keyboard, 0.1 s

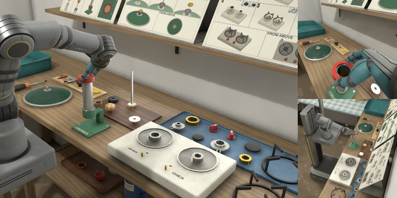R -222 449 1119, -58 81 12, 29 7 95, 52, tips 14 6 105, 18 71 105, 4 71 105. Base. Camera 1499, 1 43 90, 100 -2 0

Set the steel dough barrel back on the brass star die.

> f3 w1 i1 x15
